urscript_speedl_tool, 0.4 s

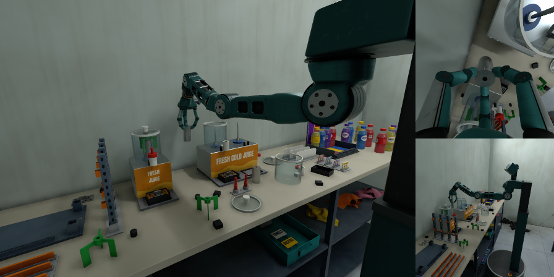R -114 178 992, -8 100 6, 34 8 -94, 32, tips 0 -24 152, 21 12 152, -21 12 152. Base. Camera 452, -1 24 97, 100 4 0

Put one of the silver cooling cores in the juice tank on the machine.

speedl(in_tool([0.112, -0.021, -0.210, 0.09, -0.03, 0.27]), a=5)
rq_move(224)
set_thumb([0.000, 0.000, 0.000])
set_index([0.000, 0.000, 0.000])
set_middle([0.000, 0.000, 0.000])
set_base([0.000, 0.000, 0.000])
